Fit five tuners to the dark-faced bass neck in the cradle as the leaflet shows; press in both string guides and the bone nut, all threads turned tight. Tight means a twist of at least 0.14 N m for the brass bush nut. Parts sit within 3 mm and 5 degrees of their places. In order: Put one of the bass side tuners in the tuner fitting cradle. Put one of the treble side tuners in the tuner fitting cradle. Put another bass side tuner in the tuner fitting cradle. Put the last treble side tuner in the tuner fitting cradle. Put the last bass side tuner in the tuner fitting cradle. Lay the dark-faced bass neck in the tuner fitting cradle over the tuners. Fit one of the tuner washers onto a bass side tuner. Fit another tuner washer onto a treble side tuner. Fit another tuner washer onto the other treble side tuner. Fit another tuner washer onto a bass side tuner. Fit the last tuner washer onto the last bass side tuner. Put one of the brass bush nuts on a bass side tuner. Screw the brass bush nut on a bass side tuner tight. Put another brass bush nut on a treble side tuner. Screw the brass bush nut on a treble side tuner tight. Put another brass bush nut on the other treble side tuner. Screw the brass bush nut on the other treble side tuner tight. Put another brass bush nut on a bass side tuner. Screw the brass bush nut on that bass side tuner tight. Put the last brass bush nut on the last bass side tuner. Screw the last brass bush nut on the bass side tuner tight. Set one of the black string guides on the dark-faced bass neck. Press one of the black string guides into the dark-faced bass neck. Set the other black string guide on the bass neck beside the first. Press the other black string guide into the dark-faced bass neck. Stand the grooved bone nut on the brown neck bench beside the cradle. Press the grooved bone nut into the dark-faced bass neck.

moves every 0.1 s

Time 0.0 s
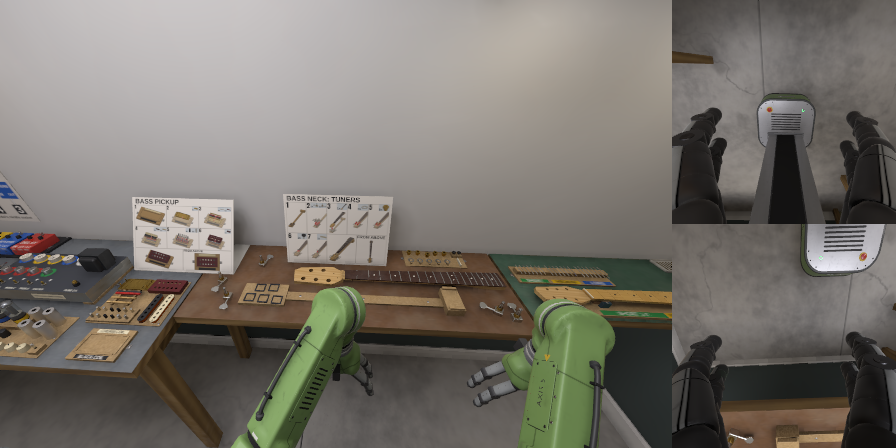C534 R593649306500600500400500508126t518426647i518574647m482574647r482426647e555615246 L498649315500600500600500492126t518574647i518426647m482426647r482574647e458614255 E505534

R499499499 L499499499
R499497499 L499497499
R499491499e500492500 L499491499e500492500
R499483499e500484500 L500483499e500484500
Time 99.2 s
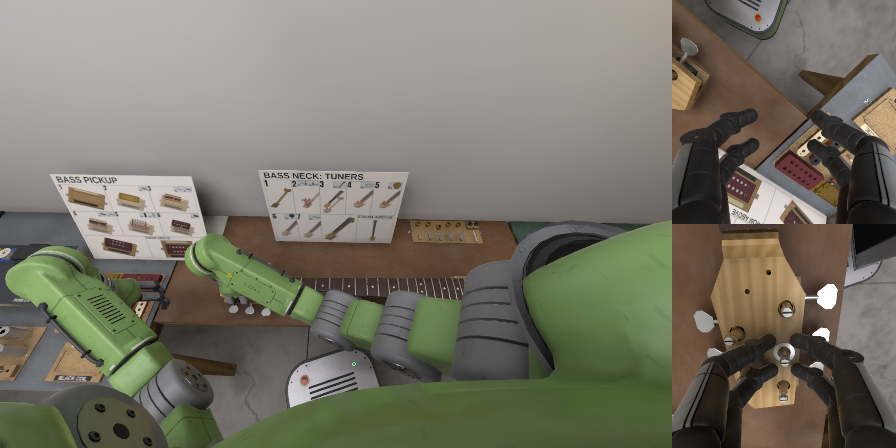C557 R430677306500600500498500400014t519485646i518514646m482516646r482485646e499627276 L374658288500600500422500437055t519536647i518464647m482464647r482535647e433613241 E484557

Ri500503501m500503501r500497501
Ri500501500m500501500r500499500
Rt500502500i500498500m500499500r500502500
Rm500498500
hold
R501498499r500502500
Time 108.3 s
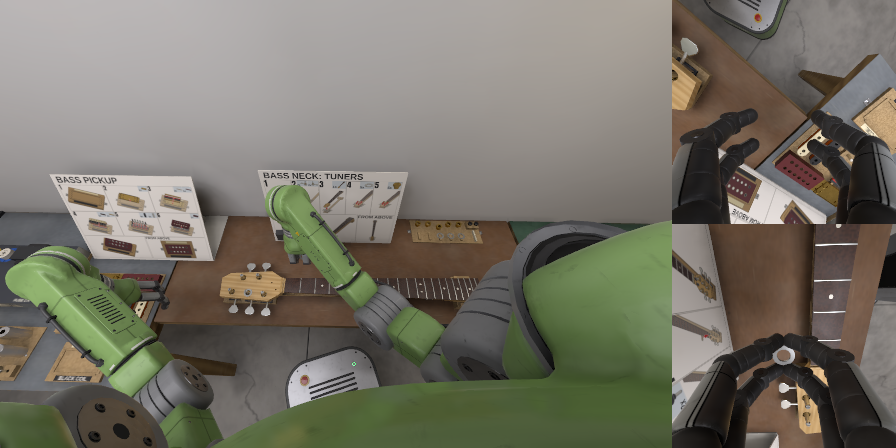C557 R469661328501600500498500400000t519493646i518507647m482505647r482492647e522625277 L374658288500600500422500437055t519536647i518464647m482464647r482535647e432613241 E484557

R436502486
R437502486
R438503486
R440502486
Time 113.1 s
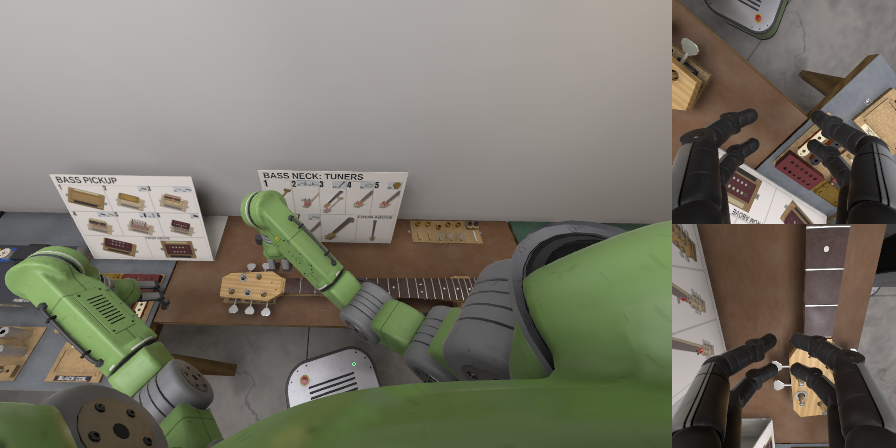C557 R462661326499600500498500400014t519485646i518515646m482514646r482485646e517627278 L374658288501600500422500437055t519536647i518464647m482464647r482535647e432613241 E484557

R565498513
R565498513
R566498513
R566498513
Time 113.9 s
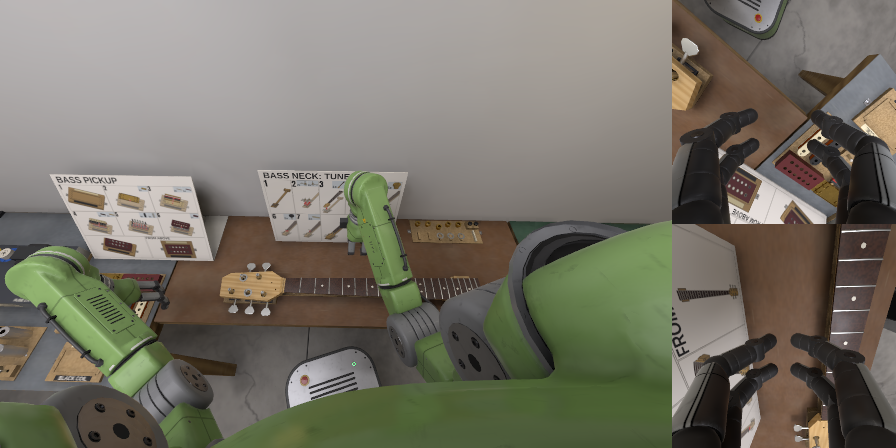C557 R516659338499600500498500400014t519485646i518515646m482514646r482485646e538624269 L374658288500600500422500437055t519536647i518464647m482464647r482535647e432613241 E484557

R565498512
R565498512
R565499512
R565501513
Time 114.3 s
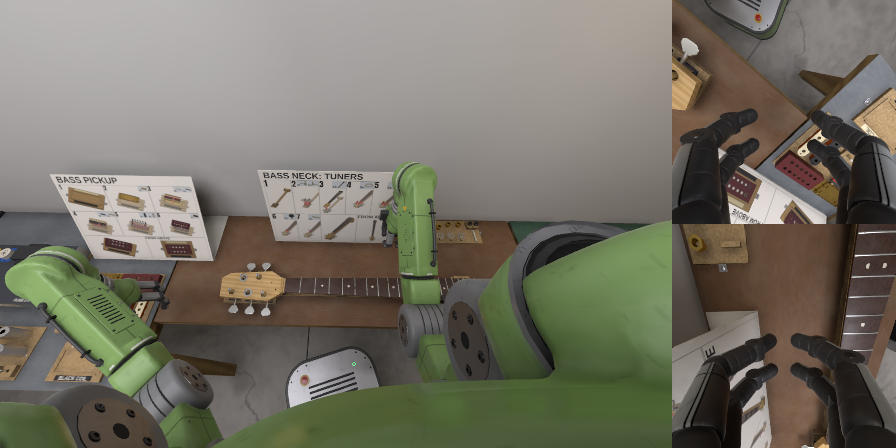C557 R543658343499600500498500400014t519485646i518515646m482514646r482485646e542621271 L374658288500600500422500437055t519536647i518464647m482464647r482535647e432613241 E484557

R565504515
R564508516
R563514517
R559521519
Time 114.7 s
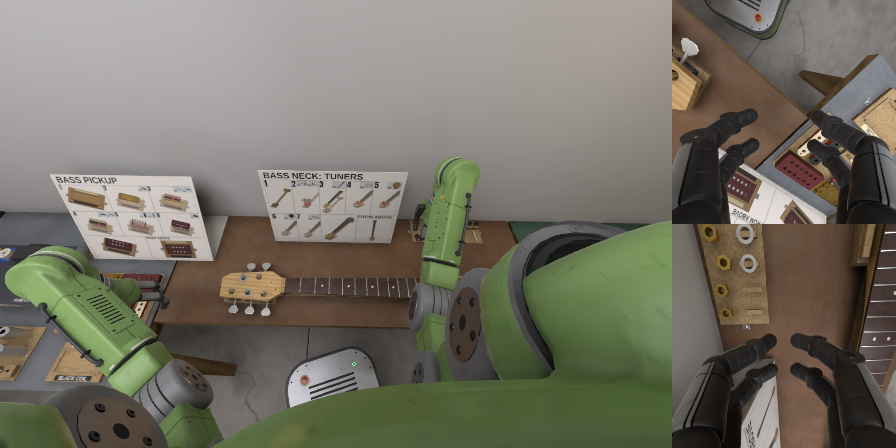C557 R569662350499600499498499400014t519485646i518515646m482514646r482485646e548621280 L374658288500600500422500437055t519536647i518464647m482464647r482535647e432613241 E484557

R555527520
R547532520
R538533519
R526528515
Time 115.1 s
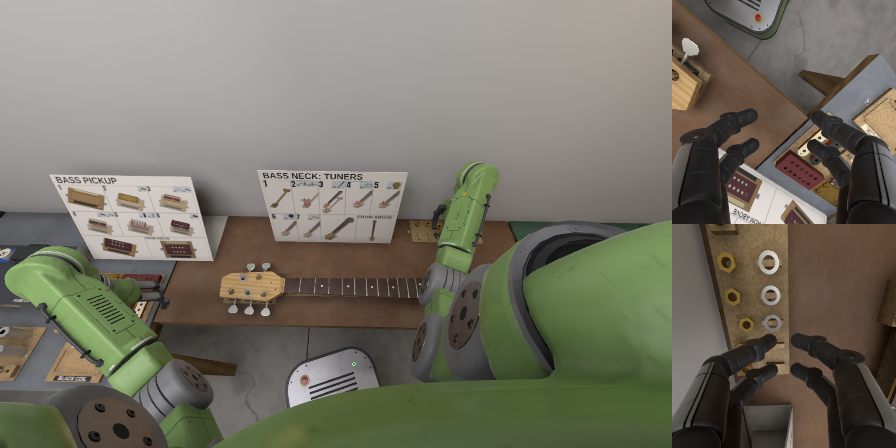C557 R587673358499600499498499400014t519485646i518515646m482515646r482485646e557623290 L374658288500600500422500437055t519536647i518464647m482464647r482535647e432613241 E484557

R516521509
R508511504
hold
hold
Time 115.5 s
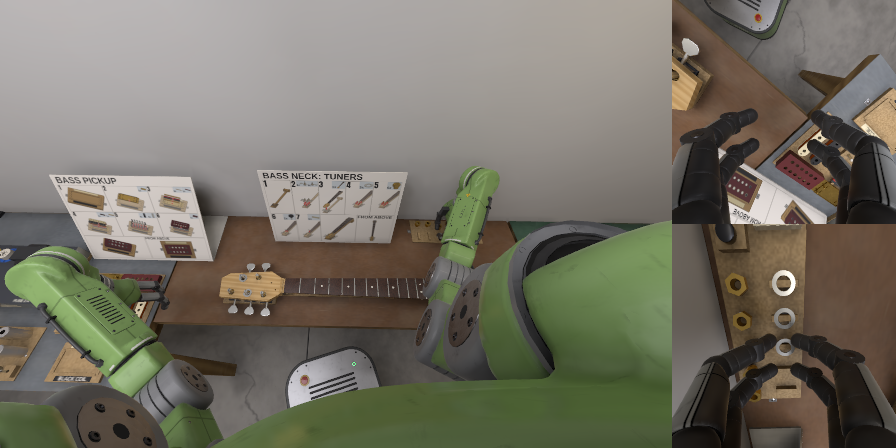C557 R593680362499600500498500400014t519485646i518515646m482515646r482485646e559623293 L374658288500600500422500437055t519536647i518464647m482464647r482535647e432613241 E484557

hold
R500500499
hold
R500502499
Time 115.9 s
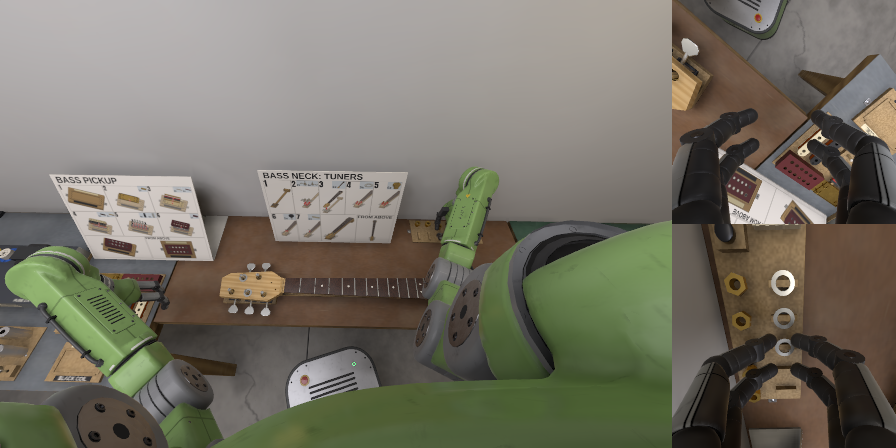C557 R593681362500600500498500400014t519485646i518515646m482515646r482485646e559623293 L374658288500600500422500437055t519536647i518464647m482464647r482535647e432613241 E484557

R500507499
R499510499
R499510499
R499508499
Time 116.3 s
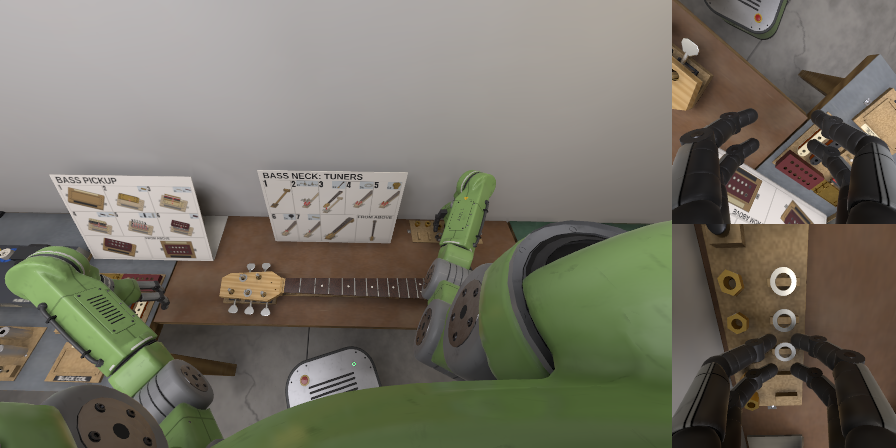C557 R593684362500600500498500400014t519485646i518515646m482515646r482485646e559624293 L374658288500600500422500437055t519536647i518464647m482464647r482535647e432613241 E484557

R500506499
R500504498
hold
hold
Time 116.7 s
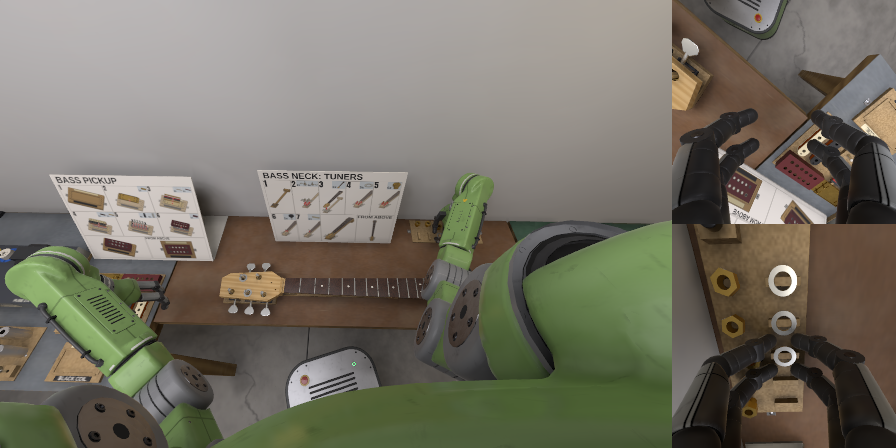C557 R593686362500600500498500400014t519485646i518515646m482515646r482485646e559625292 L374658288500600500422500437055t519536647i518464647m482464647r482535647e432613241 E484557

hold
Rt500504500i500496500m500496500r500504500
hold
Rt500505500i500496500r500504500
Rt500504500i500496500m500496500r500504500
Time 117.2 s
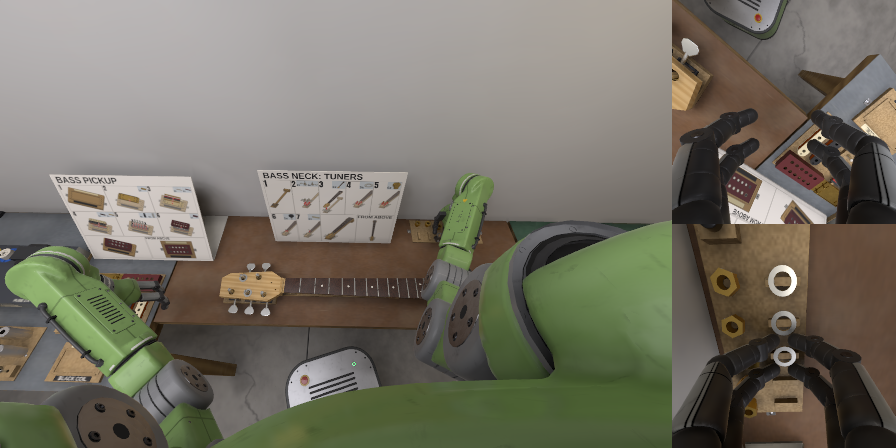C557 R593686362500600500498500400007t519489646i518512646m482512646r482488646e559625292 L374658288500600500422500437055t519536647i518464647m482464647r482535647e432613241 E484557

Rt500504500i500496500m500496500r500504500
Rt500504500i500496500m500496500r500504500
Rt500504500i500495500m500496500r500505500
Rt500501500i500498500m500498500r500502500
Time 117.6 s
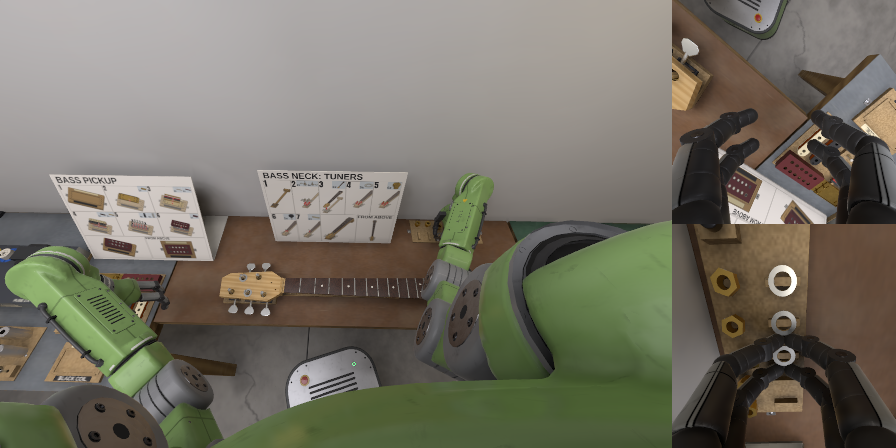C557 R593686362500600500498500400000t519494647i518508647m482507646r482492647e559625292 L374658288500600500422500437055t519536647i518464647m482464647r482535647e432613241 E484557

Rt500502499i500497499m500498499r500503499
Ri500496499m500497499
Rt500503499
Ri500497499
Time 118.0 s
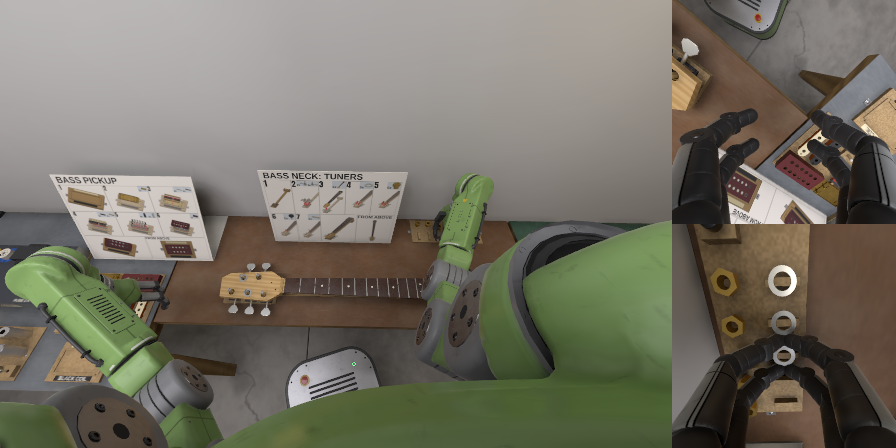C557 R593686362500600500498500400000t519494647i518507647m482507647r482493647e559625292 L374658288500600500422500437055t519536647i518464647m482464647r482535647e432613241 E484557

hold
hold
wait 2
R499500499
hold
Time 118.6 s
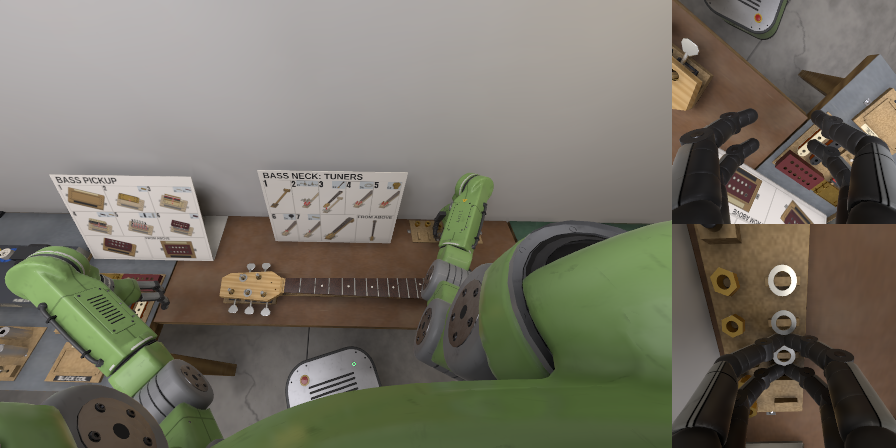C557 R593686362500600500498500400000t519494647i518507647m482507647r482493647e558625292 L374658288500600500422500437055t519536647i518464647m482464647r482535647e432613241 E484557

R499500499
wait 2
R499487499
R499473499
R496462498
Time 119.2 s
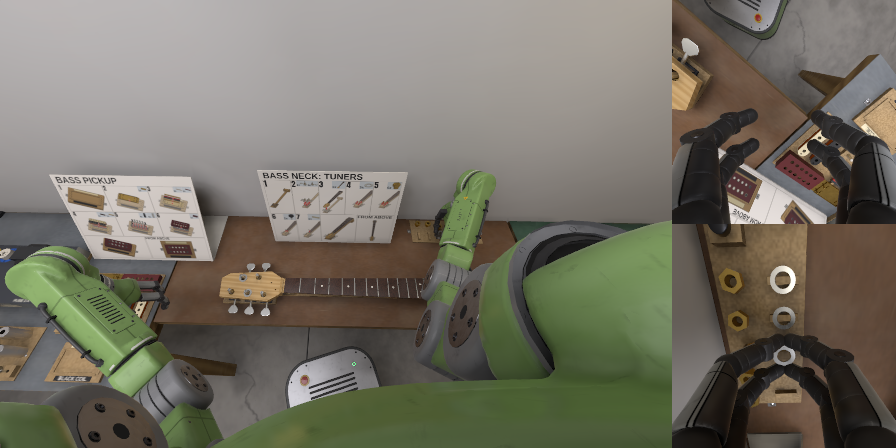C557 R592681362500600500498500400000t519494647i518507647m482507647r482493647e558624292 L374658288500600500422500437055t519536647i518464647m482464647r482535647e432613241 E484557

R489460495
R471469488
R454481482
R444489478
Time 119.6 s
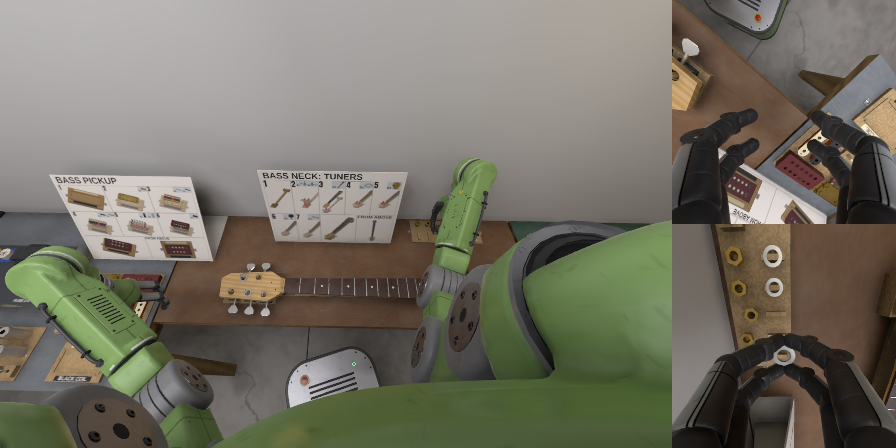C557 R581669357500600501498501400000t519494647i518507647m482507647r482493647e553623287 L374658288500600500422500437055t519536647i518464647m482464647r482535647e432613241 E484557

R440493477
R439495476
R439495476
R439495477
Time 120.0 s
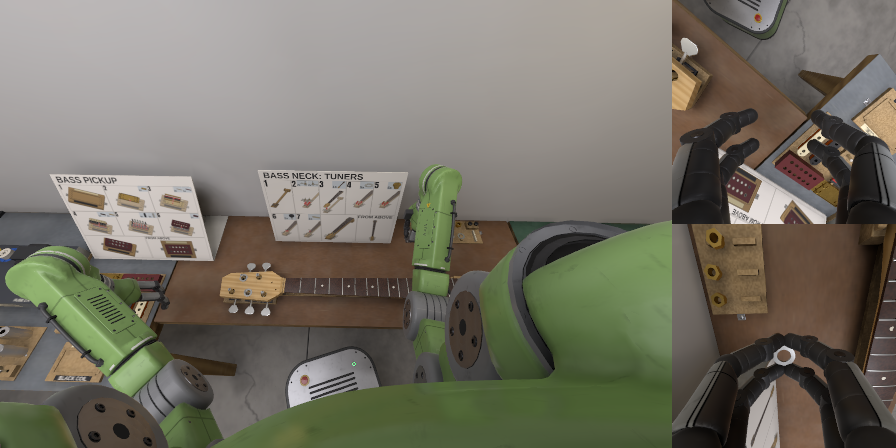C557 R556666348501600501498501400000t519494647i518507647m482507647r482493647e544625274 L374658288500600500422500437055t519536647i518464647m482464647r482535647e432613241 E484557

R439495477e489499478
R438496477e491496480 Le500500500
R438496479
R438497480
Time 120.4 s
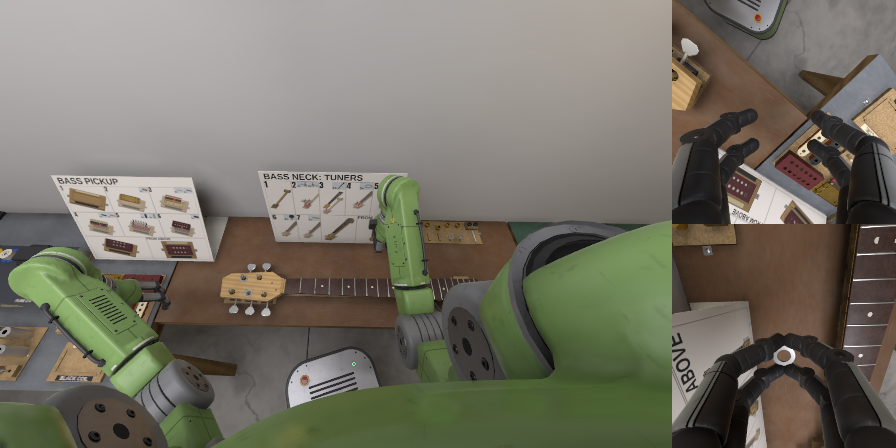C557 R530665339501600501498501400000t519494647i518507647m482507647r482493647e540625266 L374659288500600500422500437055t519536647i518464647m482464647r482535647e432614241 E484557

R438497481
R437497482
R437498483
R436498484
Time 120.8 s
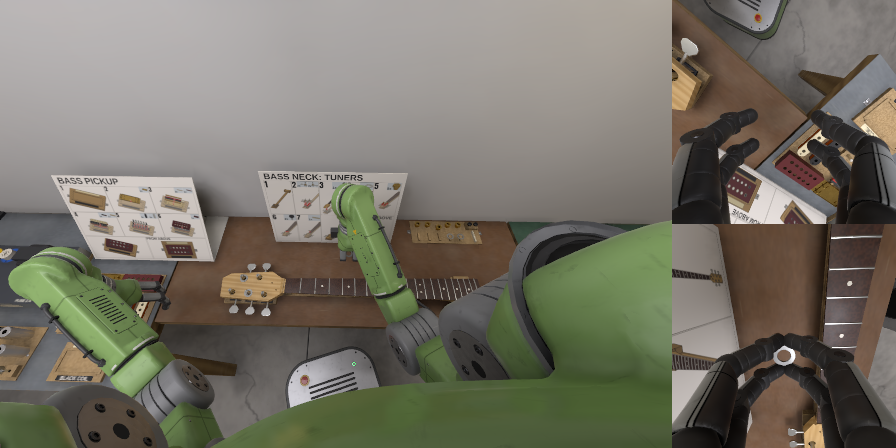C557 R507664333501600500498500400000t519494647i518507647m482507647r482493647e536626267 L374659288500600500422500437055t519536647i518464647m482464647r482535647e432614241 E484557

R436498485
R436499485
R436499486
R436499487
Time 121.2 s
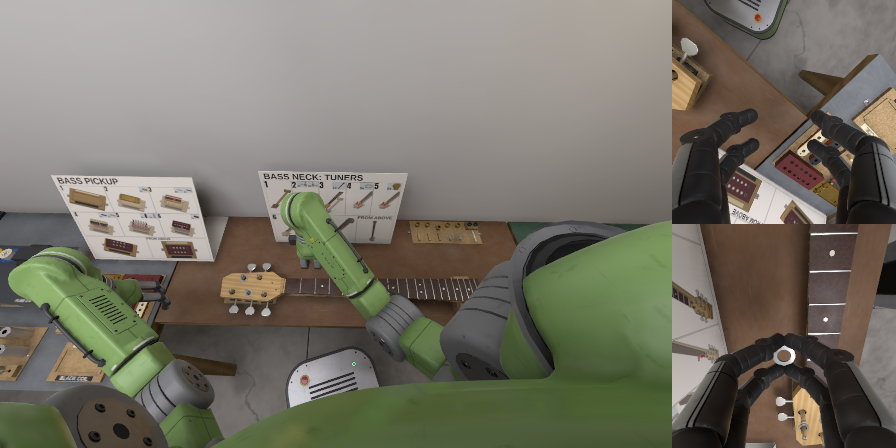C557 R480664327501600500498500400000t519494647i518507647m482507647r482493647e526626273 L374659288500600500422500437055t519536647i518464647m482464647r482535647e432614241 E484557

R436499488
R436499488
R437499488
R443503489
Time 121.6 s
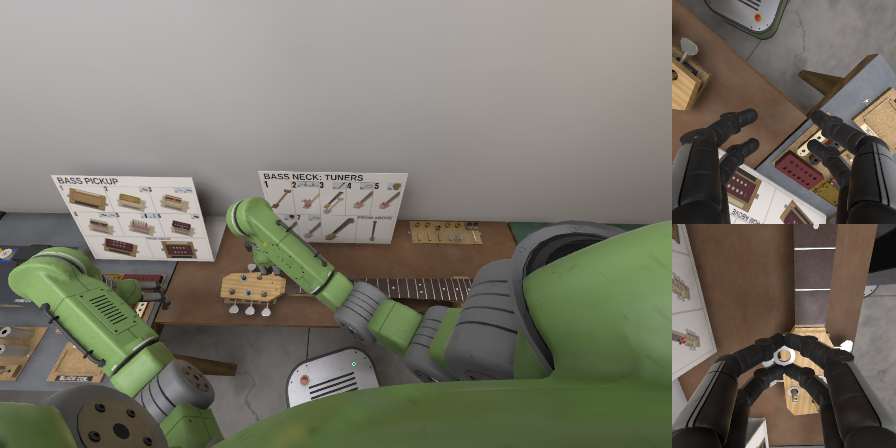C557 R450664321501600500498500400000t519494647i518507647m482507647r482493647e510624279 L374659288500600500422500437055t519536647i518464647m482464647r482535647e432614241 E484557

R452509490
R471516493
R489519497
R499513499
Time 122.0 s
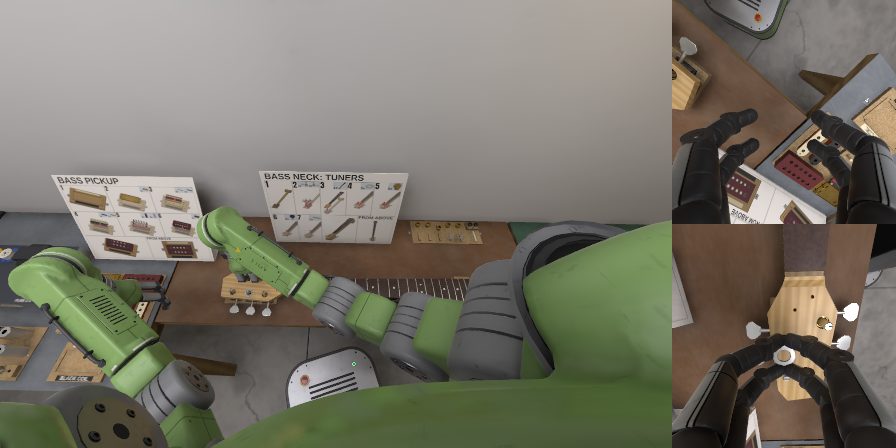C557 R436669319501600500498500400000t519494647i518507647m482507647r482493647e501623281 L374659288500600500422500437055t519536647i518464647m482464647r482535647e433614241 E484557

R502505499
hold
hold
hold
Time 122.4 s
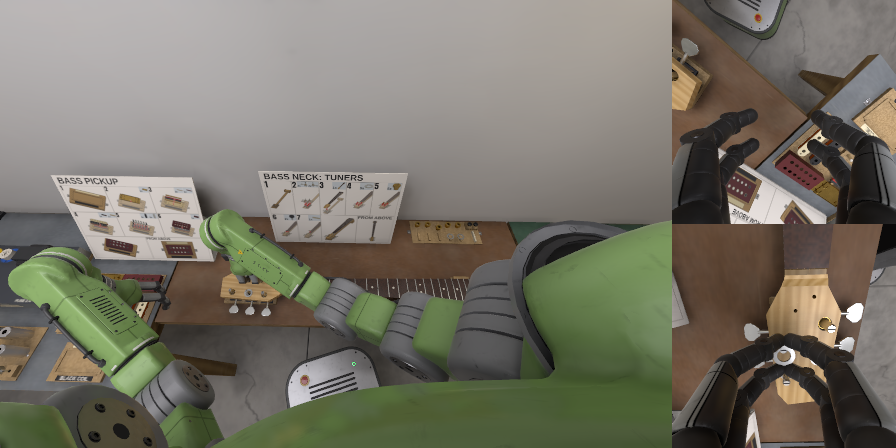C557 R436672319500600500498500400000t519494647i518507647m482507647r482493647e501624280 L374659288500600500422500437055t519536647i518464647m482464647r482535647e432614241 E484557

hold
hold
R502499500
hold
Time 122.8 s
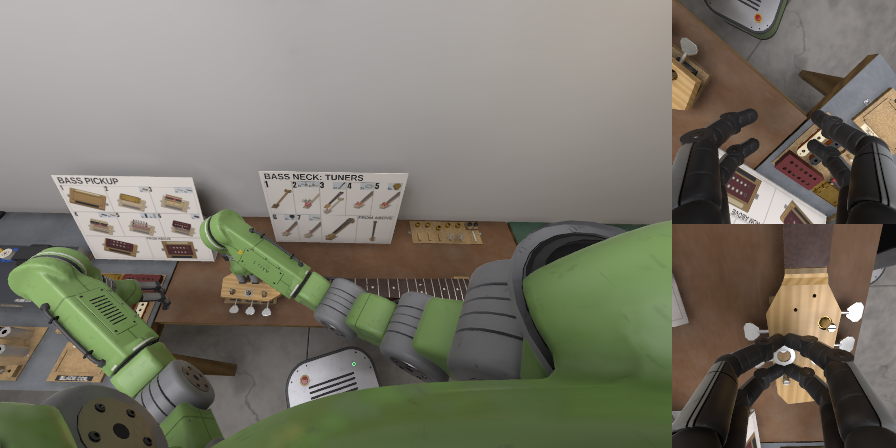C557 R436672319500600500498500400000t519494647i518507647m482507647r482493647e502624280 L374659288500600500422500437055t519536647i518464647m482464647r482535647e433614241 E484557

hold
R502499499
hold
R502501500
R502504500
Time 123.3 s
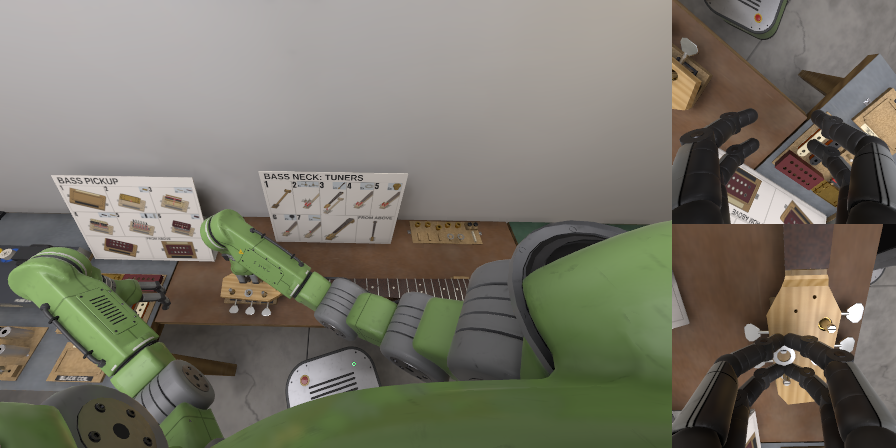C557 R436672319500600500498500400000t519494647i518507647m482507647r482493647e502624280 L374659288500600500422500437055t519536647i518464647m482464647r482535647e433614241 E484557

R502507500
R502509499
R501509499
R501507499
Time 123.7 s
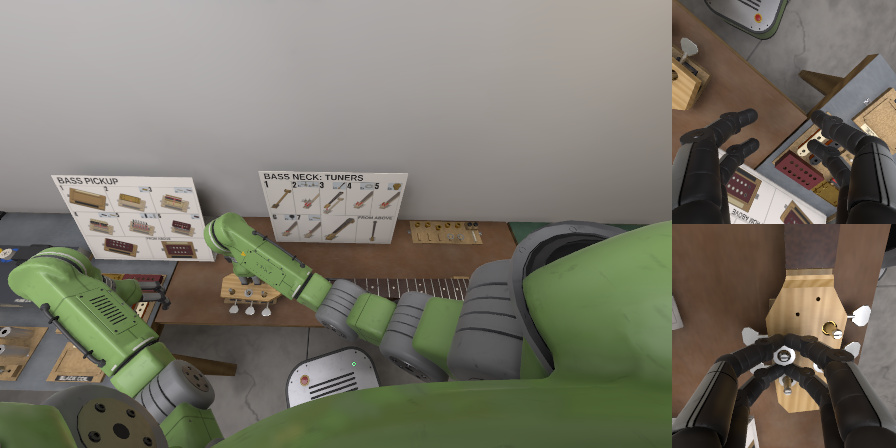C557 R436675319500600500498500400000t519494647i518507647m482507647r482493647e502625280 L374659288500600500422500437055t519536647i518464647m482464647r482535647e433614241 E484557

R501505499
R501503500
R502502500t500501499i500498499m500498499r500502499
Rt500497500i500502500m500502500r500498500
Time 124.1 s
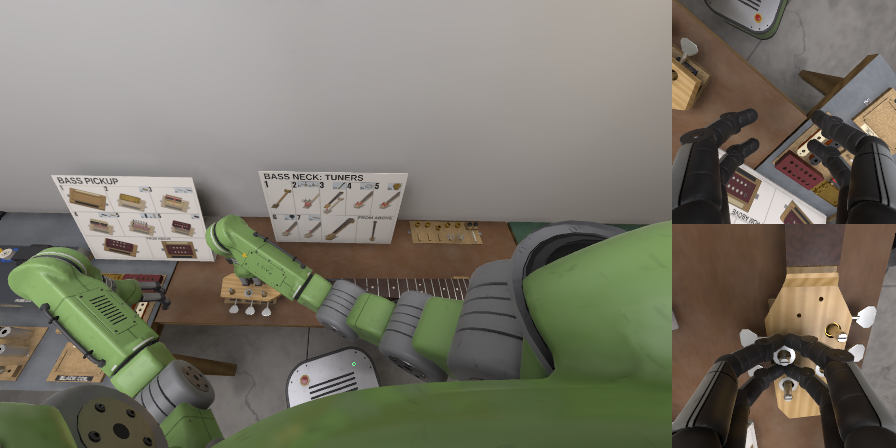C557 R436677319500600500498500400000t519494647i518507647m482507647r482493647e503625280 L374659288500600500422500437055t519536647i518464647m482464647r482535647e433614241 E484557

Rt500493500i500506500m500507500r500493500
R501499499t500492500i500507500m500508500r500492500
Ri500506500r500494500
hold
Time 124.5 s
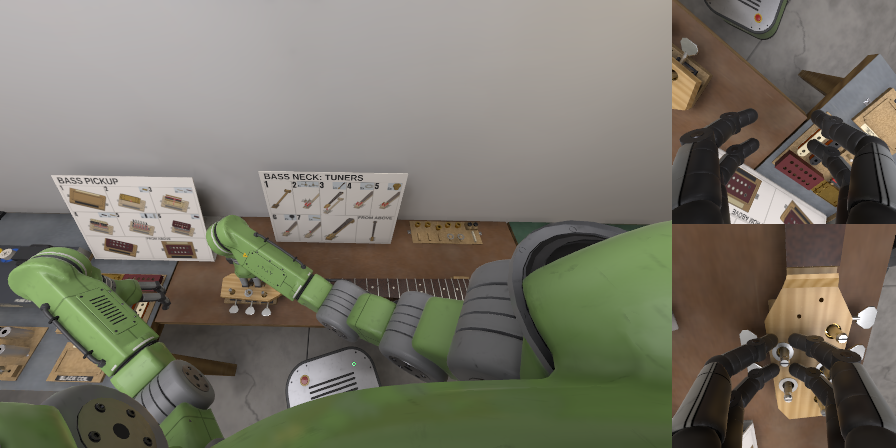C557 R436677319500600500498500400011t519486647i518513647m482514646r482486646e503626280 L374659288500600500422500437055t519536647i518464647m482464647r482535647e433614241 E484557

hold
hold
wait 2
R501487499
R502475499
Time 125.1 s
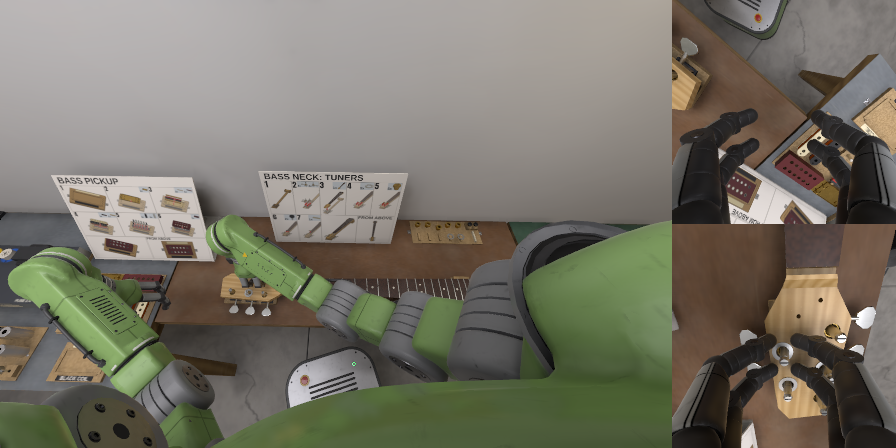C557 R436677319500600500498500400013t519485647i518515647m482515647r482485647e502625280 L374659288500600500422500437055t519536647i518464647m482464647r482535647e433614241 E484557

R507470501
R515473502
R529480505
R544489508
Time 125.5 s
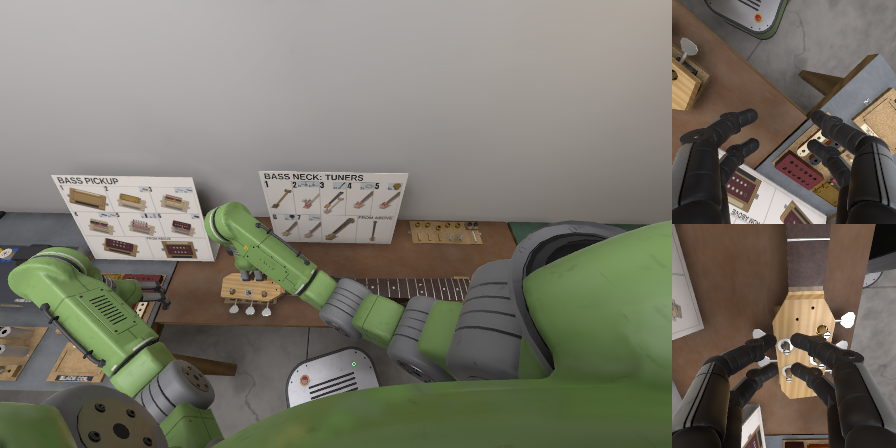C557 R443665320499600500498500400013t519485647i518515647m482515647r482485647e506624280 L374659288501600500422501437055t519536647i518464647m482464647r482535647e433614241 E484557

R555496511
R561499512
R564501512
R563501512
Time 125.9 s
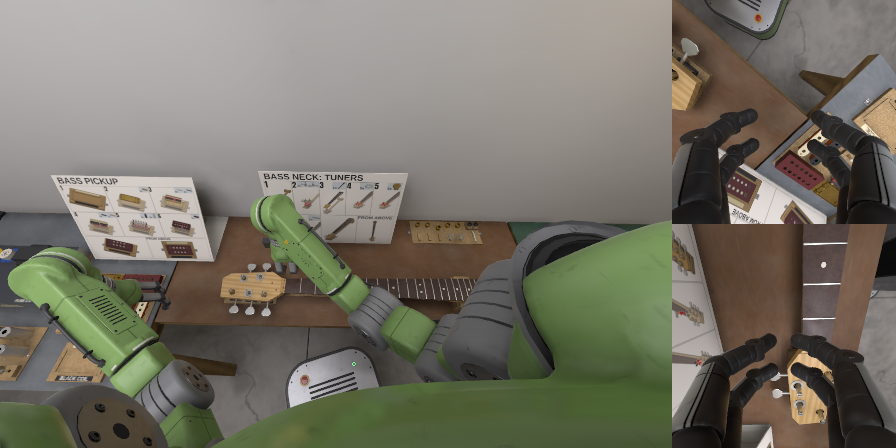C557 R466664325499600500498500400013t519485647i518515647m482515647r482485647e521627276 L374659288501600500422500437055t519536647i518464647m482464647r482535647e432614241 E484557

R563500512
R563500512
R563501512
R564501512
